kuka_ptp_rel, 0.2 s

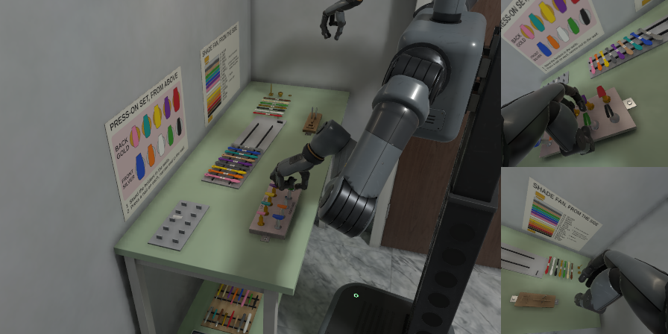R joints 76 133 -78 121 -83 50 -155, 437 -423 353, -1 0 -100, 97 -25 0, 22, tips 17 28 124, 25 66 125, 6 66 124, -13 40 66. L joints 10 55 -71 135 -11 -89 104, 358 138 53, 0 -4 -100, -93 -37 1, 15, tips 17 -24 107, 26 -68 108, 6 -44 72, -13 -40 65. Torso joints 739. Base. Camera -5 1107 790, 38 -75 -54, -89 -45 0

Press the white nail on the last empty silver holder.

R: GRIP(21.9)
L: PTP_REL {A1 0.06, A2 0.17, A3 0.39, A4 0.98, A5 0.37, A6 -0.78, A7 -0.39}
L: GRIP(15.5)
L: SET_middle({middle_x 0.0, middle_y 0.0, middle_z 1.2})
L: SET_ring({ring_x 0.0, ring_y 0.1, ring_z 0.9})
